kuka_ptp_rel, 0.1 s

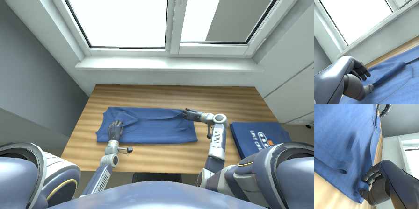R joints 67 3 -42 85 55 -75 -133, 468 -230 831, 63 0 -78, 7 100 5, 21, tips 15 31 124, 21 66 125, 4 67 125, -13 66 122, -28 67 110. L joints -18 -36 11 92 29 24 -12, 385 243 837, 68 0 -73, -72 -14 -68, 18, tips 15 -31 124, 21 -65 125, 4 -63 125, -13 -67 123, -28 -68 110. Torso joints 669. Base. Head 0 56. Camera 103 0 1518, 56 0 -83, 0 -100 0

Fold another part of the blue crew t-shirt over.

R: PTP_REL {A1 -0.22, A2 0.46, A3 -0.09, A4 -0.15, A5 0.01, A6 -0.06, A7 0.60}
R: GRIP(33.2)
R: SET_thumb({thumb_x 0.0, thumb_y 1.5, thumb_z -0.1})
R: SET_ring({ring_x -0.2, ring_y 1.1, ring_z 0.3})
L: PTP_REL {A1 0.36, A2 0.01, A3 0.05, A4 0.61, A5 0.14, A6 -1.12, A7 -0.33}
L: GRIP(33.1)
L: SET_index({index_x 0.0, index_y 1.6, index_z -0.2})
L: SET_little({little_x 0.2, little_y -1.9, little_z -0.2})
